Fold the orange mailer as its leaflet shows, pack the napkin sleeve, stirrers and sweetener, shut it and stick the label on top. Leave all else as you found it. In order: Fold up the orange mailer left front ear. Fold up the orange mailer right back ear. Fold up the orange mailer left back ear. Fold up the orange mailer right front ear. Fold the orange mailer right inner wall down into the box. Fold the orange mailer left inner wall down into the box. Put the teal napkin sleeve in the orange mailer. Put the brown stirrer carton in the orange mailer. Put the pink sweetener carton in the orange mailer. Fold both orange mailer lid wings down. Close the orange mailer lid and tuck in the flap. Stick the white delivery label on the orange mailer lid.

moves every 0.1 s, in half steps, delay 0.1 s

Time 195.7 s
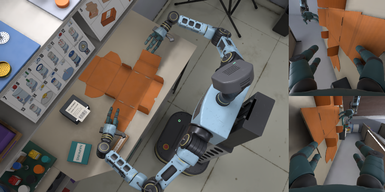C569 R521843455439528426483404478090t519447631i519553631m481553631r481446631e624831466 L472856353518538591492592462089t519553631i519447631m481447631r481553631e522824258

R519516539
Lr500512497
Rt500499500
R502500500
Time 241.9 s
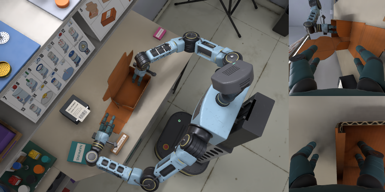C569 R508867420499600505453504412100t518442631i519558631m481558631r481442631e577821452 L469848346537518591493598483090t519553631i519446632m481446632r481554632e520835270

L568498617t500501499i500498499m500498499r500502499e504526536
L559502600e506524526
L549502583502500500500e507520522
L541502573t500502500
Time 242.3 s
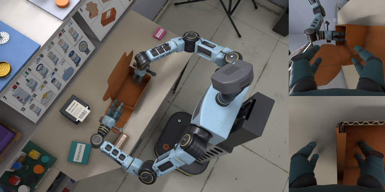C569 R509867420499600505453504412100t518442631i519558631m481558631r481442631e577821452 L479846365546515587493599487085t519551631i519450632m481450632r481550632e519839278

L532502556
L520500535
L498498498
L475496454
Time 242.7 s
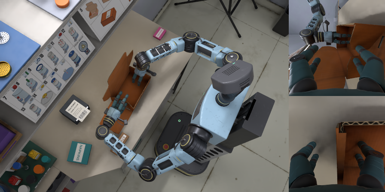C569 R509867420499600505453504412101t518442631i519558631m481558631r481442631e577821452 L484846375546514588493599488089t519553631i519447631m481447631r481553631e520841281

L455492419
R502516498i500499500 L443490400
L439492392500498500500
L437494390498496500500e488466469
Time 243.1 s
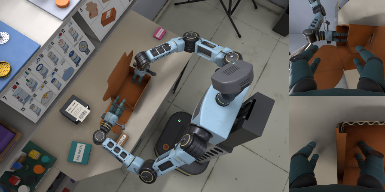C569 R509867420499600505453504412101t518442631i519558631m481558631r481442631e577821452 L480845365546514588493599488089t519553631i519447631m481447631r481553631e520839277

Ri500499501 L437504390494488502500
L437516392490478505500
L437528394485470507500
L437534398483464507500
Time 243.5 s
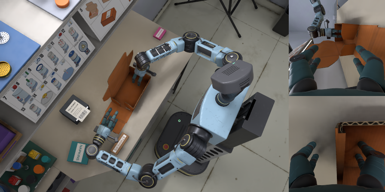C569 R509867420499600505453504412100t518442631i519558630m481558631r481442631e577821452 L470846348541517590493599485089t519553631i519447631m481447631r481553631e519835272

L448530414486468505500
Ri500499502 L466520444490478503500
hold
hold
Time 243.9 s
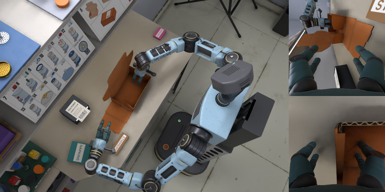C569 R508867420499600505453504412100t518442631i519558631m481558631r481442631e577821452 L461851334525524594493597476089t519553631i519447631m481447631r481553631e522832265

hold
hold
L491514515
L484526529
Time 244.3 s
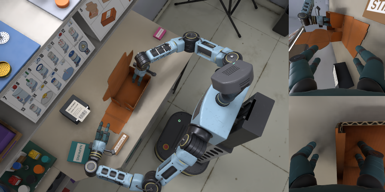C569 R509867420499600505453504412100t518442631i519558631m481558631r481442631e577821452 L461851333523526594494597475089t519553631i519447631m481447631r481553631e522832264

L484536531
L490536523
L499528516
L505516516
